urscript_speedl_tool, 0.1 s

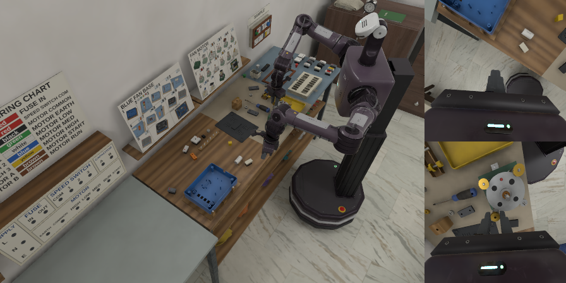R 304 1280 1402, 0 100 0, 60 0 -80, 20. L 180 1203 930, -20 98 -4, 21 8 97, 0. Base. Camera 1440, -5 76 65, 100 6 0

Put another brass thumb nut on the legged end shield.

speedl(in_tool([0.001, -0.006, 0.026, 0.00, 0.00, 0.00]), a=5) # right
rq_move(255) # right
speedl(in_tool([0.000, 0.000, 0.000, 0.00, 0.00, 0.00]), a=5) # left
rq_move(255) # left
set_base([0.000, 0.000, 0.00])
